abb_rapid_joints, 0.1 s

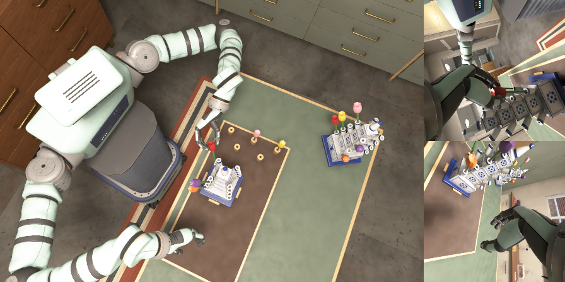R joints 107 80 -66 110 112 -73 12, 552 -190 204, 36 -21 -91, 50 87 0, 41, tips 12 12 105, 18 66 106, 3 66 105. L joints 64 70 -21 123 134 -66 -68, 450 96 185, 62 -53 -57, 65 76 0, 17, tips 13 -23 104, 17 -53 105, 3 -52 105. Torso joints 149. Base. Camera 590 -129 1102, -15 25 -96, 86 52 0
T_ROB_R: MoveAbsJ [106.9,80.5,-65.8,109.8,112.4,-73.1,11.7], vmax, fine, tool0;
T_ROB_R: g_MoveTo 41.0;
T_ROB_R: Set_thumb [12.4,12.4,104.7];
T_ROB_R: Set_index [17.7,65.9,105.8];
T_ROB_R: Set_middle [3.1,66.1,105.5];
T_ROB_L: MoveAbsJ [64.1,69.7,-21.4,123.4,134.3,-66.3,-68.5], vmax, fine, tool0;
T_ROB_L: g_MoveTo 16.9;
T_ROB_L: Set_thumb [12.9,-23.3,104.1];
T_ROB_L: Set_index [17.4,-53.5,105.5];
T_ROB_L: Set_middle [3.0,-52.1,105.2];
Set_torso [148.8];
Set_base [0.0,0.0,0.0];

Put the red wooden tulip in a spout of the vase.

T_ROB_R: g_MoveTo 41.1;
T_ROB_R: Set_thumb [12.5,11.9,104.7];
T_ROB_R: Set_index [17.7,66.0,105.8];
T_ROB_R: Set_middle [3.2,66.2,105.4];
T_ROB_L: MoveAbsJ [64.2,69.1,-22.0,122.8,134.5,-66.8,-68.8], vmax, fine, tool0;
T_ROB_L: g_MoveTo 2.3;
T_ROB_L: Set_thumb [13.9,-33.4,101.3];
T_ROB_L: Set_index [16.9,-45.8,103.3];
T_ROB_L: Set_middle [3.3,-49.7,104.0];
Set_base [0.0,0.1,0.0];
